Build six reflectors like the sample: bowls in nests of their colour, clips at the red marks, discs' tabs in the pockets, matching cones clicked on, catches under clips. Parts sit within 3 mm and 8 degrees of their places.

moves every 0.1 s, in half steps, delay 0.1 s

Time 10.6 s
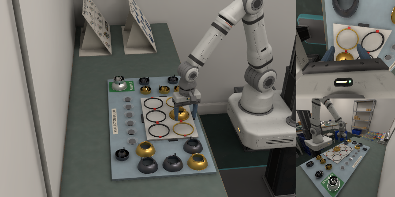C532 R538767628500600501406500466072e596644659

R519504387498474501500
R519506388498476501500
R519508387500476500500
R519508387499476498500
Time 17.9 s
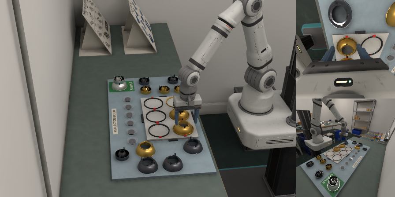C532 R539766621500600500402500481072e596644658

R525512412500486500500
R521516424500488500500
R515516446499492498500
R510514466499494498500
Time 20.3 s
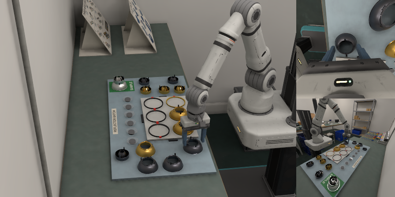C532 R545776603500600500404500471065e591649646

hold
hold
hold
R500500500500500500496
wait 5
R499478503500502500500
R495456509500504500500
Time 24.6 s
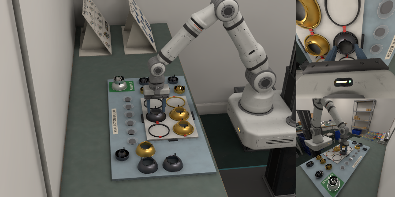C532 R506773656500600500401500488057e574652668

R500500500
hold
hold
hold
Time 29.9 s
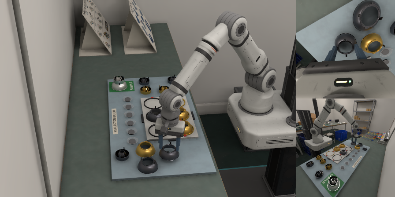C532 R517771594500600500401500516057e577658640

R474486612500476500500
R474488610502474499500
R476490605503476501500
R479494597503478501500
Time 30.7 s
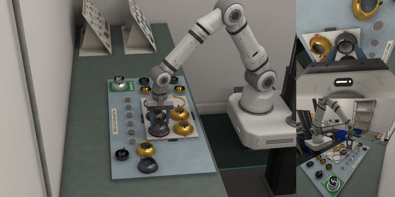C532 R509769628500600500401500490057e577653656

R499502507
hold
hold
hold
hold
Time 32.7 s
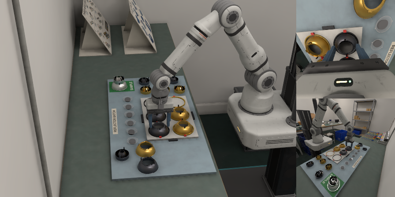C532 R509773629500600500401500488066e574654656

R498478496500490500506
R496456491500480500500
R493438473500470500500
R489436453500464500500
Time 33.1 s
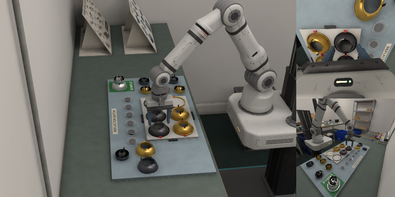C532 R509766626500600500403500477072e577653656

R484450429500460500500
R481468417500460500500
R481490411500460500500
R480502409500460500500
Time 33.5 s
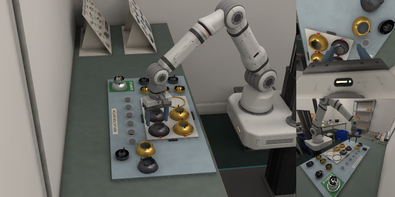C532 R506759613500600500411500454072e577654652

R480512409500460500500
R480518409500460500500
R481524411498460501500
R482526412498460501500
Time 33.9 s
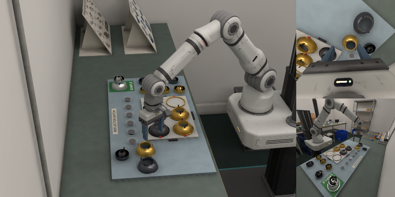C532 R501762592500600501431501428072e570663639

R481530417498460501500
R484534422500462500500
R486530439500470500500
R491522456498480501500
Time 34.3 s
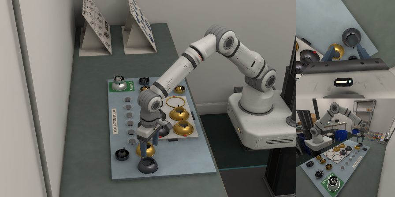C532 R499767578500600501450501414072e566671631

R495514476498488501500
R497510488498492501500
R498506494
hold
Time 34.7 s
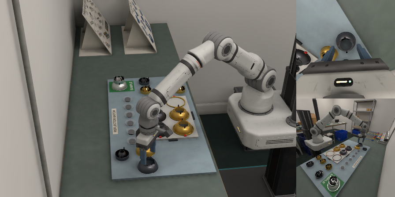C532 R497771573500600500457500410072e564676627

hold
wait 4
R503510501500496500500
R503520501500494500500
R500524500
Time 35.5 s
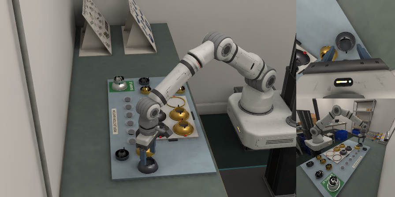C532 R497771573500600500458500409072e564676627

R500518500500498500500
R500512500
hold
hold
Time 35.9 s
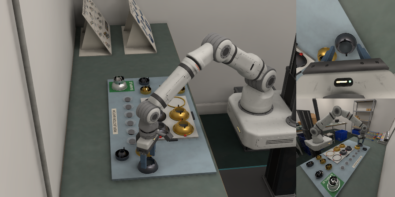C532 R498775573500600500460500408072e563678626

R500500500500500500482
hold
hold
hold
hold
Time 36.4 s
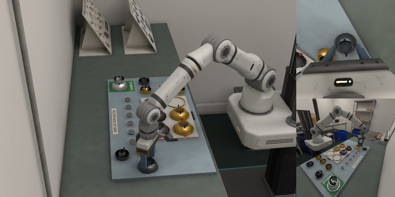C532 R497775573500600500460500408063e563678626

hold
hold
R501498502500500500496
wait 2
R500500500
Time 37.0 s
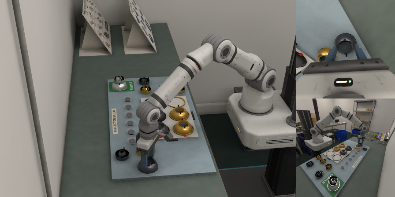C532 R498775573500600500460500408057e563678626

hold
R500488500
R500468500500502500500
R502442514500510500500
R502424538500518500500
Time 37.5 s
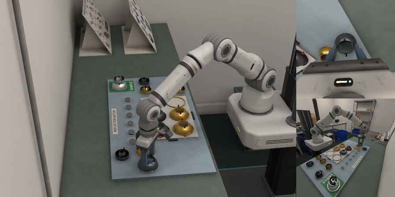C532 R498770574500600500458500409057e564675628

R504422568500526500500
R506436590500528500500
R507454603502528499500
R508466609502528499500
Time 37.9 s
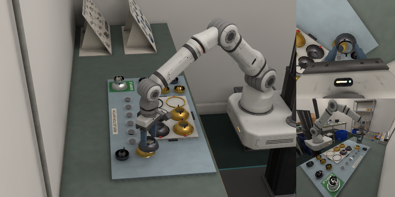C532 R499757590500600500442499419057e570663639

R507476612502528499500
R507484612500528500500
R507490614500528500500
R507494614500528500500
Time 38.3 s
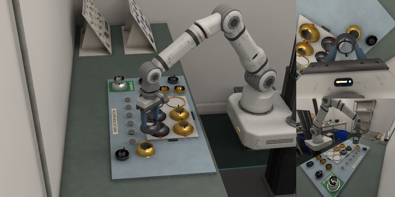C532 R499753610500600499428499430057e574657648

R507498614502528499500
R507500614502528499500
R507504614502528499500
R507508614500528500500
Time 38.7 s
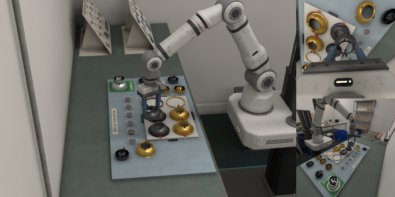C532 R501753633500600500416500446057e578652659

R507512612500528500500
R507516612502526499500
R507520612502526499500
R508526609502528499500
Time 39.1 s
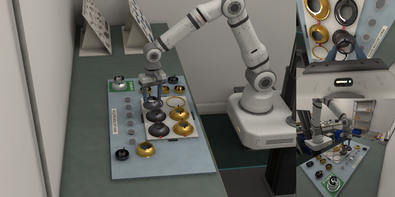C532 R502756656500600500407500463057e580649668

R506532605500528500500
R506540599502526499500
R505542582502522499500
R504538552503516501500
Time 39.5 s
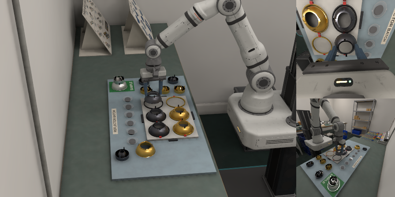C532 R503763677501600500402501481057e578650676

R502530527501512502500
R502522510
R500512504500504500500
hold
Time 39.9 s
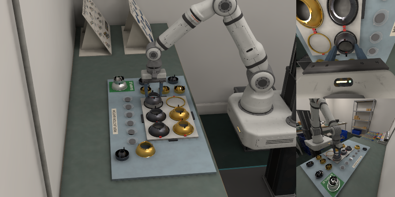C532 R503769683500600500401500488057e575652679

R500500500
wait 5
R502504499
R501510497
R501516497
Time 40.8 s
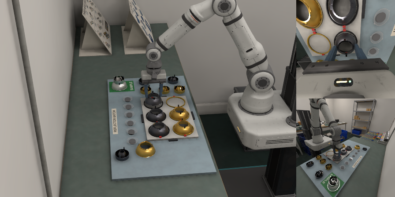C532 R503770683500600500401500489057e574652679

R499516498
R500514500
R500510500
hold
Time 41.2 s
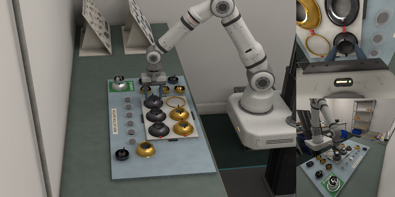C532 R503773682500600500401500489057e573653679

R500500500500500500510
hold
hold
hold
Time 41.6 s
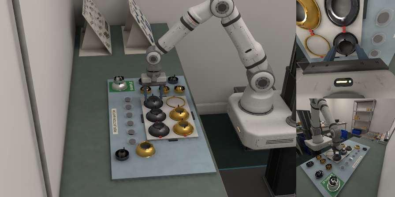C532 R503773682500600500401500489066e573653679

hold
hold
R501480497500494500505
R501456493500486500500
R498438473500474500500
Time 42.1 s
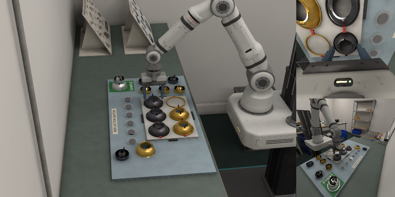C532 R503769682500600500401500485072e575652679

R494436453500466500500
R491448430500460500500
R490464418500460500500
R489480409500460500500
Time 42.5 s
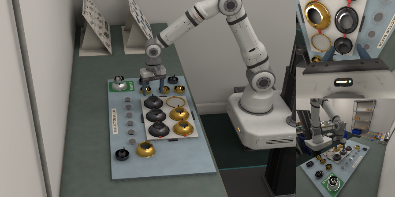C532 R502759672500600500407500463072e579649675

R490490407500460500500
R490498407498460501500
R490502407497460499500
R490508407499460498500
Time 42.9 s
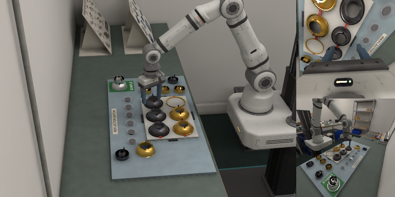C532 R500757650500600500423500436072e578651667

R490512407500460500500
R491514409498462501500
R489514409498462501500
R489518409500460500500
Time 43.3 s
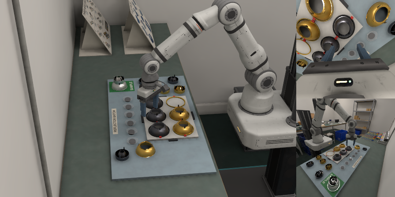C532 R498760632500600500444500417072e573654658

R491520409500460500500
R491524409498460501500
R490524411498460501500
R491526413498462501500
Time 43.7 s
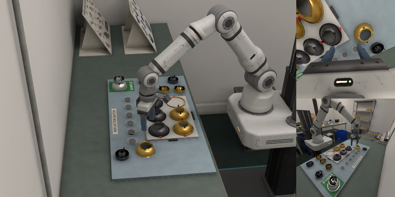C532 R496765613500600500470500405072e569660649

R490526418500464500500
R493524434500470500500
R495518455500478500500
R498512475498488501500
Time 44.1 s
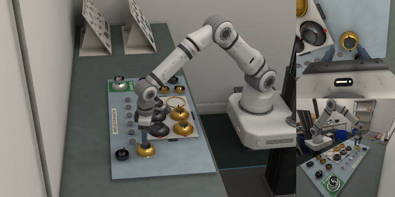C532 R495769599500600501491501400072e565666641

R498508486498494501500
hold
R499500498500498500500
hold
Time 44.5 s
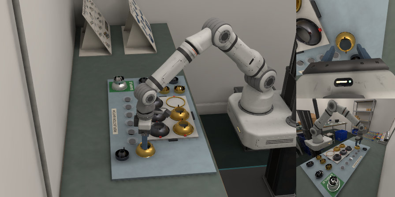C532 R495771597500600500494500400072e564668640

hold
R501500502
hold
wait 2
R501510502
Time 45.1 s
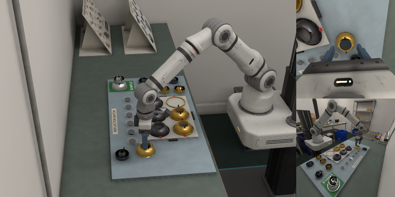C532 R495771597500600500494500400072e564667640

R501520502
R501524502
R500520500
R500512500
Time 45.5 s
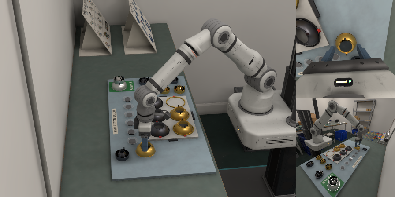C532 R495775598500600500494500400072e563669639

R500508500
hold
hold
R500498500500502500482
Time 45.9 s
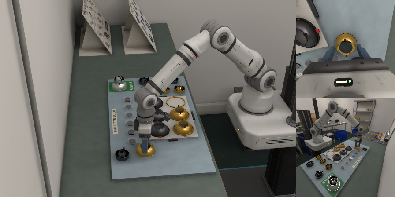C532 R495776598500600500494500400072e563669639

hold
hold
hold
hold
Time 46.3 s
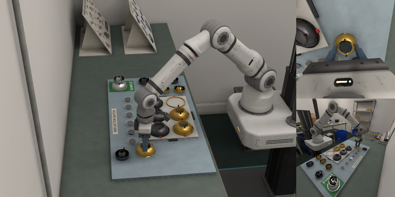C532 R495776598500600500493500400057e563669639

hold
R503480507500508500496
R508460519500516500500
R519442542500526500500
R528440564500534500500
R533444582500538500500
